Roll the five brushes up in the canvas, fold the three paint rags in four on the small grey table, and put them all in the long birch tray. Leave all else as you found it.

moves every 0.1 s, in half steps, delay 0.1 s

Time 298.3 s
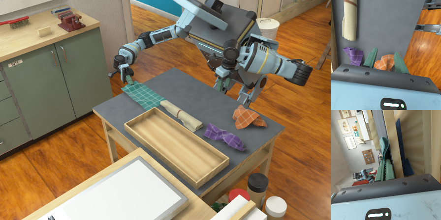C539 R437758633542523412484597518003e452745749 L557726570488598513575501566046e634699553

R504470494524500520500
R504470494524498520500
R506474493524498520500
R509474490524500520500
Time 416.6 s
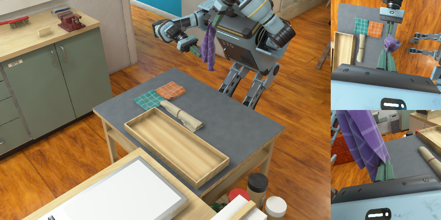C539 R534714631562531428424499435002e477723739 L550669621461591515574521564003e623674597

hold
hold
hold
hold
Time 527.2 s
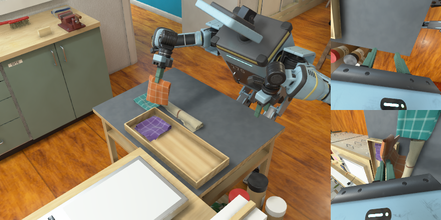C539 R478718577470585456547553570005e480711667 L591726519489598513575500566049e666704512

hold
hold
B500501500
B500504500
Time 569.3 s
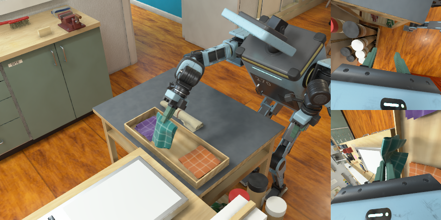C539 R486720503447571454553571547005e524708601 L618726486489598513575500566049e694704479

R473504477494500507500
R475506478494500507500
R475506478494500507500
R476506480494500507500
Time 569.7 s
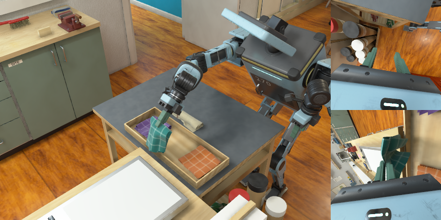C539 R480722498443566450550575543005e526708598 L618726486489598513575500566049e694704479

R479504483493500505500
R483504486495500504500
R487502490497500503500
R495500493
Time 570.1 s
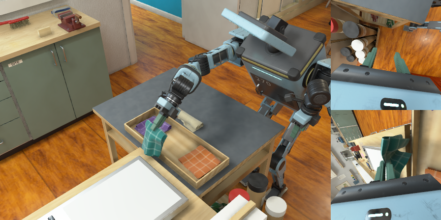C539 R475723494441562448547578541005e529709595 L618726486489598513575500566049e694704479

R497500499
hold
hold
hold
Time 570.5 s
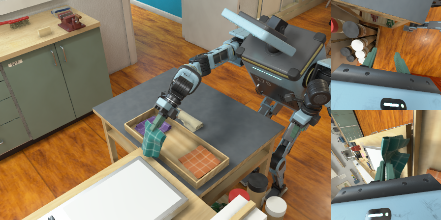C539 R475723494441562448546579540005e530709594 L618726486489598513575500566049e694704479

hold
hold
R503508501499500503500
R503518503
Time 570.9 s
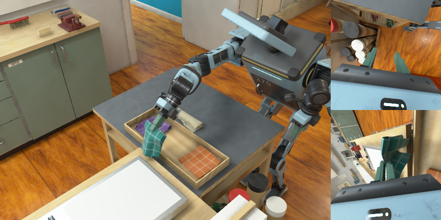C539 R475723494441561448546579540005e530709594 L618726486489598513575500566049e694704479

R505528507497500503500
R509532507495500504500e474522526
R509534507
R510530509496500502500
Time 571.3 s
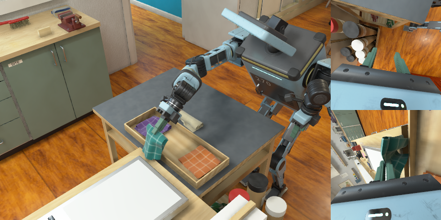C539 R477730496439558447544581538005e525714599 L618726486489598513575500566049e694704479

R513528510498500501500
R514524511
R514520511502500499500
R515522513
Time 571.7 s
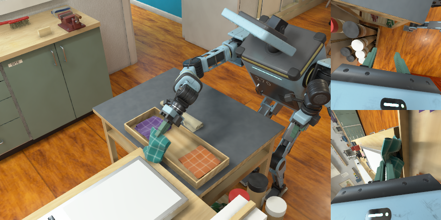C539 R479734498439558446544582538005e523718602 L618726486489598513575500566049e694704479

R517520514
R517518514501500497500
R518516516503500497500
R520514515505500496500
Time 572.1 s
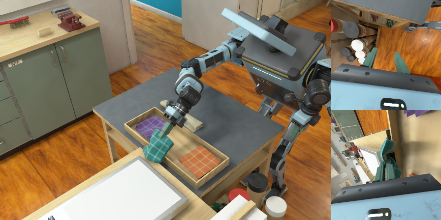C539 R483739501439559447544581539005e520721606 L618726486489598513575500566049e694704479

R521512517506500493500
R521512517507500491500
R521512517508500492500
R521512517508500492500e495496509
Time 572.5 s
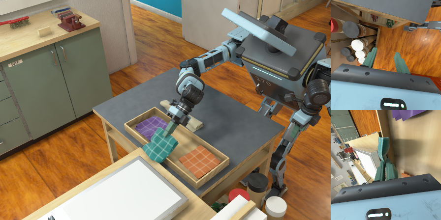C539 R487741504442564449548577542005e519722608 L618726486489598513575500566049e694704479

R518510516507500491500
R517508514507500491500
R517510514509500490500
R517508514509500490500
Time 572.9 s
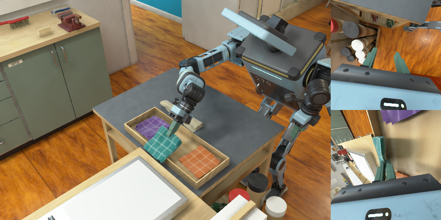C539 R491744508447570453553571546005e518722609 L618726486489598513575500566049e694704479

R517508514509500490500
R517508514509500490500
R516508513509500490500
R516508513509500490500
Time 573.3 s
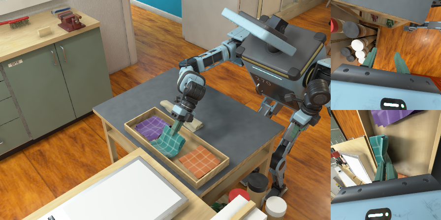C539 R495745511452577458558564551005e518722610 L618726486489598513575500566049e694704479

R516510513509500490500
R514510511509500490500
R512510512509502490500
R514510511509502490500
